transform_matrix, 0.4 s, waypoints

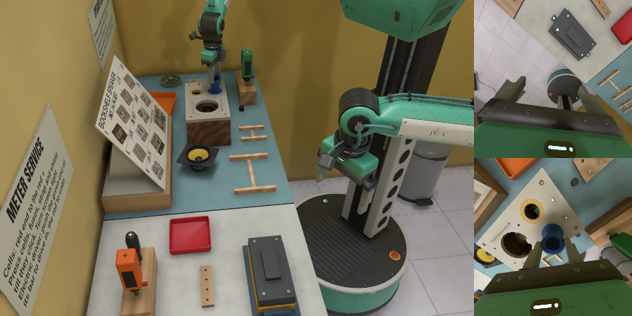R 345 -506 194, 0 0 -100, -87 -49 0, 46. L 550 289 334, 0 0 -100, 0 -100 0, 110. Base. Camera 1097 652 963, -45 -61 -65, -80 60 -1
right matrix: 0.490 -0.872 0.002 0.345 -0.872 -0.490 0.004 -0.506 -0.003 -0.004 -1.000 0.194; gripper: 0.046
left matrix: 1.000 0.001 -0.003 0.550 0.001 -1.000 0.000 0.289 -0.003 0.000 -1.000 0.334; gripper: 0.110
base: 0.000 0.000 0.000

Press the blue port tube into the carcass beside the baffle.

right matrix: 0.490 -0.872 0.001 0.345 -0.872 -0.490 0.003 -0.506 -0.002 -0.003 -1.000 0.184; gripper: 0.037
left matrix: 1.000 0.001 -0.002 0.550 0.001 -1.000 -0.001 0.289 -0.002 0.001 -1.000 0.334
